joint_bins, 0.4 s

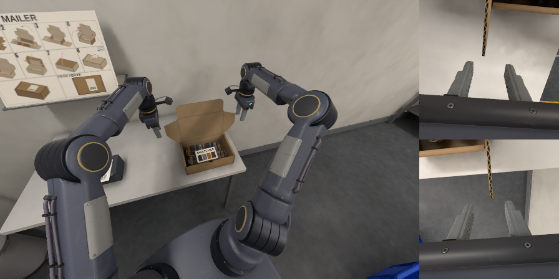R joints 42 33 38 63 -36 87 -88, 511 -447 187, 1 5 -100, 98 -18 0, 43. L joints -29 58 -1 43 -14 88 -70, 582 -37 186, -1 -4 -100, -98 18 0, 44. Torso joints 413. Base. Camera 44 -37 665, 60 -30 -74, -45 -90 0

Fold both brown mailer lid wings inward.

128 128 128 129 128 128 128 101 128 129 128 125 128 129 128 101 128 128 128 128
